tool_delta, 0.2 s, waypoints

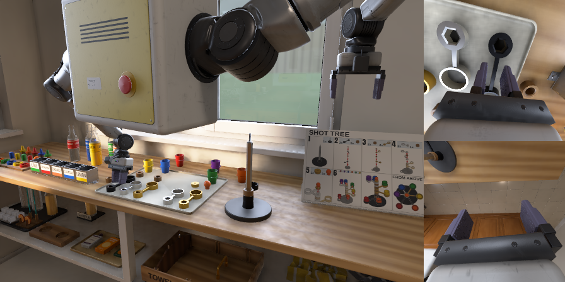R 374 56 754, 0 100 0, 96 0 -28, 94. L -411 462 1177, -11 96 -24, -91 0 42, 28. Base. Camera 1294, 0 23 97, 100 0 0

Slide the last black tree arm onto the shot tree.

R500500500 L496501509500500501472 B500500500
